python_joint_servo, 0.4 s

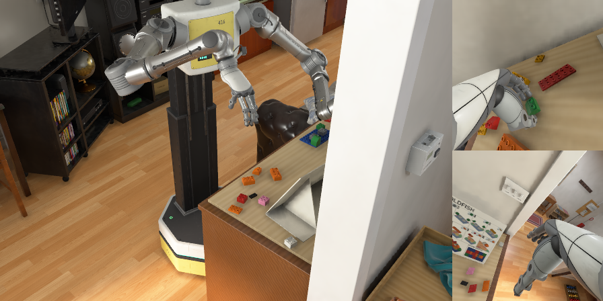R joints 71 59 -40 99 -117 91 -133, 660 -201 457, 0 0 -100, 100 0 0, 104, tips 9 -10 133, 25 112 135, 7 113 135, -11 113 131. L joints 19 49 -42 93 13 -72 88, 615 445 36, 0 -1 -100, -73 -68 1, 43, tips 14 -21 134, 25 -80 135, 7 -79 135, -11 -44 71. Torso joints 901. Base. Camera 1718 -911 1187, -70 43 -57, 53 85 -2
right.servo_j([1.244, 1.027, -0.702, 1.725, -2.045, 1.580, -2.317])
right.gripper.move(0.104)
right.move_thumb(0.009, -0.010, 0.133)
right.move_index(0.025, 0.112, 0.135)
right.move_middle(0.007, 0.113, 0.135)
right.move_ring(-0.011, 0.113, 0.131)
left.servo_j([0.334, 0.858, -0.734, 1.621, 0.219, -1.253, 1.535])
left.gripper.move(0.043)
left.move_thumb(0.014, -0.021, 0.134)
left.move_index(0.025, -0.080, 0.135)
left.move_middle(0.007, -0.079, 0.135)
left.move_ring(-0.011, -0.044, 0.071)
torso.move(0.901)
base.move(0.000, 0.000, 0.000)

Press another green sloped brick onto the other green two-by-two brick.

right.servo_j([1.242, 1.027, -0.703, 1.726, -2.046, 1.579, -2.316])
left.servo_j([0.336, 0.855, -0.752, 1.601, 0.211, -1.232, 1.550])
left.gripper.move(0.032)
left.move_thumb(0.014, -0.026, 0.134)
left.move_index(0.025, -0.074, 0.135)
left.move_middle(0.007, -0.072, 0.135)
torso.move(0.902)
